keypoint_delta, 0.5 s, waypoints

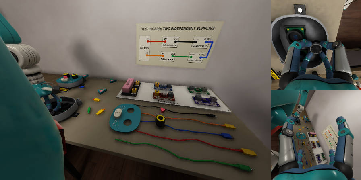R 230 -144 -21, -68 18 71, 74 11 67, 126, tips 0 -73 123, 72 0 123, 0 72 123, -72 0 123. L -361 270 278, -1 100 -9, 54 -7 -84, 33, tips 0 25 123, 24 0 123, 0 -22 123, -22 0 123. Base. Head 46 31. Camera 309, 0 52 85, 100 0 0

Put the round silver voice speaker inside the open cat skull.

R500500500 L500491500503500497498501505i501500500m500499500r498500499 E501500
